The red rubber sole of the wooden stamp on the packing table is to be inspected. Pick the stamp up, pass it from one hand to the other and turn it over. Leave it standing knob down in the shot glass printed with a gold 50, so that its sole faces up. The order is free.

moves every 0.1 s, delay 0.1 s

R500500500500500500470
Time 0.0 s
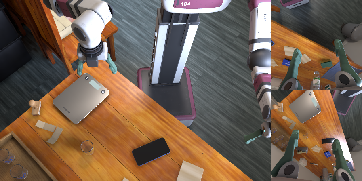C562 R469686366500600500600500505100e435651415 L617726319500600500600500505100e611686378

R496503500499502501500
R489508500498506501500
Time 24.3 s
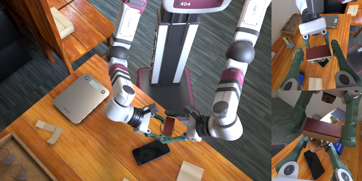C562 R533721324586547479477500403041e484705397 L526709325421558519524500597084e586670374

R498500500 L507493499
R487503499500503500500 L512488498
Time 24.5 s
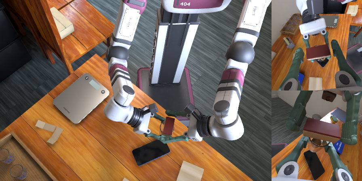C562 R532721324586547479477500403041e484705397 L527708325421558519524500597084e587671374

R474506498500507500500 L515483497
R459507497500515500500 L515479497
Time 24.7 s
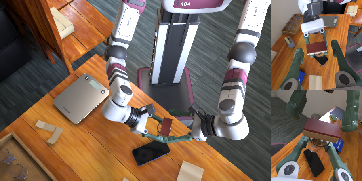C562 R529722323585547477474500404041e482705397 L530705324421558519524500597084e588672374

R448507495500522500500 L514478497
R443507495499525500500 L512478498
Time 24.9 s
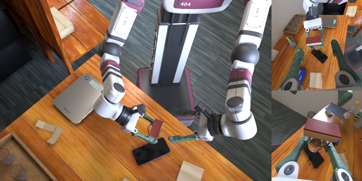C562 R515724322579548462457500410041e472705405 L534699323421558519524500597084e592672373

R442508495499524500500 L511479498
R441509494500524500500 L510482498500500500500
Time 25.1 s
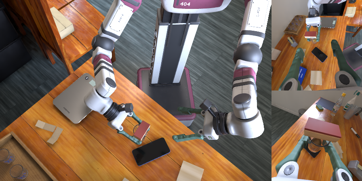C562 R506726321573547451444500417041e469705409 L536696323421558519524500597084e593672373

R441510494500524500500 L508486498
R442514494500524500500 L506490499
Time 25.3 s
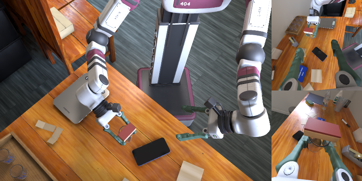C562 R493728320564547439431500428041e463703414 L538692322421558519524500597084e594671372

R442518495500525500500 L504492499
R445525495499526501500 L503495499
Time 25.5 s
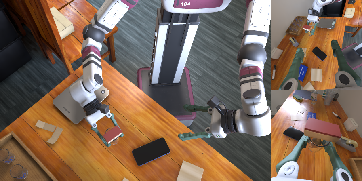C562 R480731318552547429419501441041e460702419 L539690322421558519524500597084e595670372

R449531495499526501500 L503497500
R456540496500526501500
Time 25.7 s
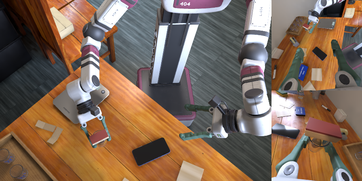C562 R468737317537547420409500458041e459702422 L539689322421558519524500597084e596670371

R464545497500525500500
R477543498500519500500
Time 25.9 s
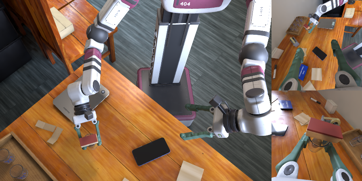C562 R459746316521547414403500476041e463705422 L540689322421558519524500597084e596670371

R489537499501511501500
R496528500501505501500
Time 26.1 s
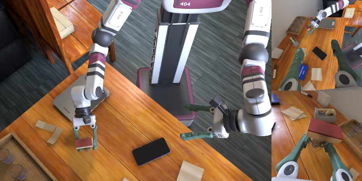C562 R454756316510547412401500489041e469709419 L540689322421558519524500597084e596670371

R499519500
R499512500
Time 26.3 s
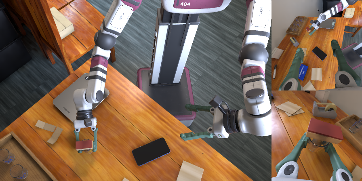C562 R454760316508547412400499490041e470709418 L540689322421558519524500597084e596670371

R500507500
R500504501
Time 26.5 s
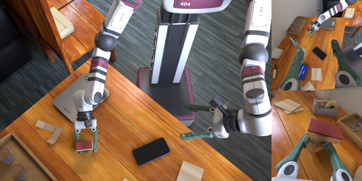C562 R453763316508547412400499490041e470708416 L540689322421558519524500597084e596670371

R501503500
hold
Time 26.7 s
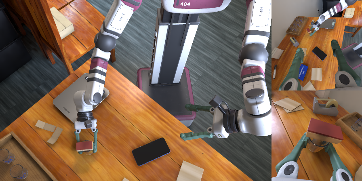C562 R453763316508547412400499490041e471708416 L540689322421558519524500597084e596670371

hold
hold
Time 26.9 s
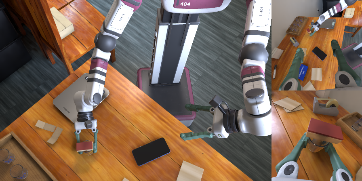C562 R454763316508547412400499490041e471708415 L540689322421558519524500597084e596670371

R500500501500500500533
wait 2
R500499500
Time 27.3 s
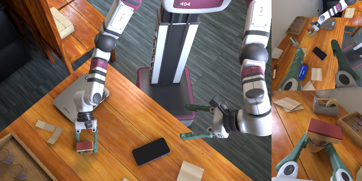C562 R453764316508547412400499490042e471708415 L540689322421558519524500597084e596670371

hold
hold
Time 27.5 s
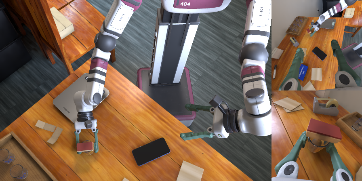C562 R453763316508547412400499490061e471708415 L540689322421558519524500597084e596670371

hold
hold
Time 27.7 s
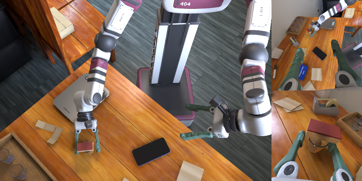C562 R453763316508547412400499490074e471708415 L540689322421558519524500597084e596670371

R500498503
R499495509
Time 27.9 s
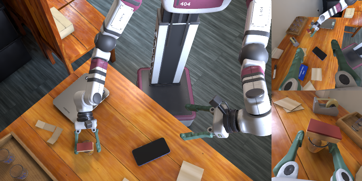C562 R453763316508547412400499490074e471708415 L540689322421558519524500597084e596670371

R497491516
R495486524
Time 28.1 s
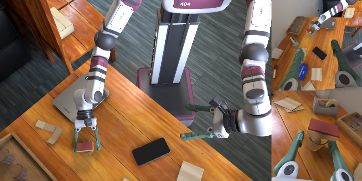C562 R453762318508548412400499490074e470709418 L540689322421558519524500597084e596670371

R493482529
R490479533
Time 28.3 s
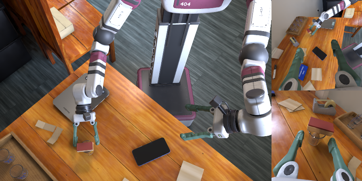C562 R452759324508548413400499490074e468709424 L540689322421558519524500597084e596670371

R487477534
R485478533
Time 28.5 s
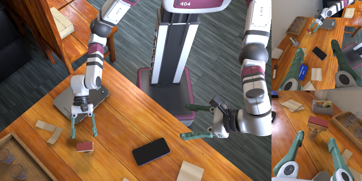C562 R449754331508548413400499490074e465708433 L540689322421558519524500597084e596670371

R487480529
R491484523
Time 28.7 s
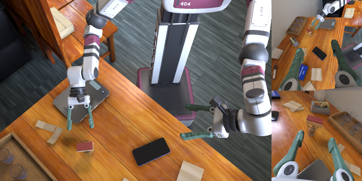C562 R445749338508548413400499490074e460705441 L540689322421558519524500597084e596670371

R494490514
R498496506
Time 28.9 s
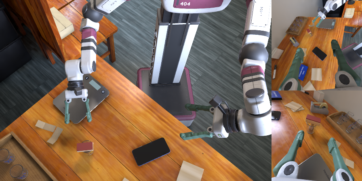C562 R444746343508548412400499490074e456701447 L540689322421558519524500597084e596670371

hold
hold
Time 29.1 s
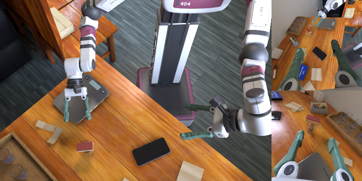C562 R443746344508547412400499490074e455700449 L540689322421558519524500597084e596670371

hold
hold
hold
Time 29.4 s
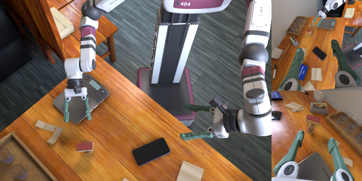C562 R443746344508547412400499490074e455700449 L540689322421558519524500597084e596670371

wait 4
R500499500
L500500500
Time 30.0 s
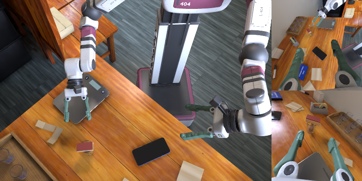C562 R443746344508547412400499490074e455700449 L540689322421558519524500597084e596670371

R500500500
hold
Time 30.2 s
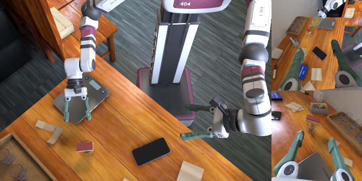C562 R443745344508547412400499490074e455700449 L540689322421558519524500597084e596670371

hold
hold
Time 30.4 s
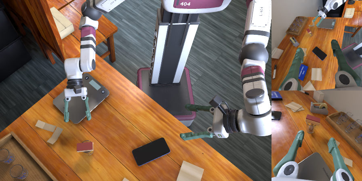C562 R443746344508547412400499490074e455700449 L540689322421558519524500597084e596670371

done
